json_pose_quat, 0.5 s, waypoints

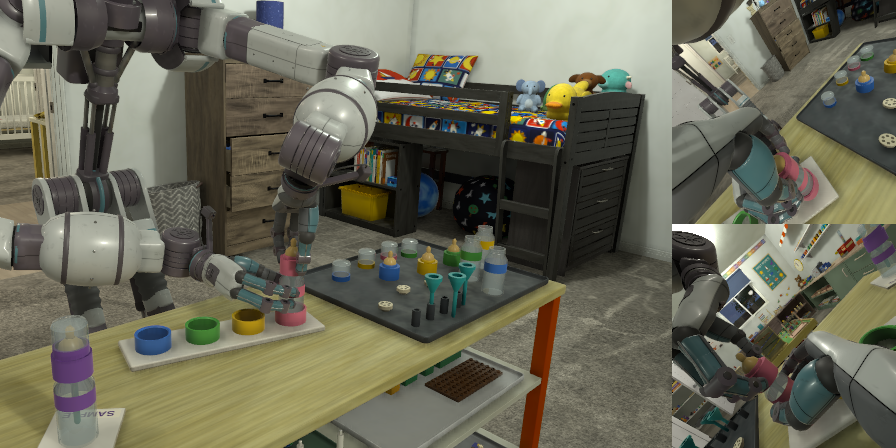R 642 22 76, 64 73 -24, 75 -66 0, 42, tips 22 26 153, 29 88 155, 5 89 154. L 648 34 135, 0 0 -100, 92 -39 0, 42, tips 21 -25 153, 30 -87 155, 6 -88 155. Base. Camera 1442 -705 509, -66 70 -27, 72 69 4
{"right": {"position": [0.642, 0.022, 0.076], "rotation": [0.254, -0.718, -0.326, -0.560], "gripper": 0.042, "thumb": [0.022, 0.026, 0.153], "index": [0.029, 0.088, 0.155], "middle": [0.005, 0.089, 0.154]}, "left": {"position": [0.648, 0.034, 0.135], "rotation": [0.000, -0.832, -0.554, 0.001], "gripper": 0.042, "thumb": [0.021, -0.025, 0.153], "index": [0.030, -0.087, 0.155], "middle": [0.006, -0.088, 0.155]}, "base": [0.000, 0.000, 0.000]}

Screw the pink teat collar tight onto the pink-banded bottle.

{"right": {"position": [0.642, 0.021, 0.075], "rotation": [0.255, -0.718, -0.325, -0.560], "gripper": 0.027, "thumb": [0.025, 0.062, 0.142], "index": [0.029, 0.063, 0.148], "middle": [0.006, 0.077, 0.150]}, "left": {"position": [0.647, 0.034, 0.135], "rotation": [0.001, -0.752, -0.659, 0.000], "gripper": 0.057, "thumb": [0.021, -0.019, 0.154], "index": [0.031, -0.096, 0.155], "middle": [0.006, -0.097, 0.155]}}
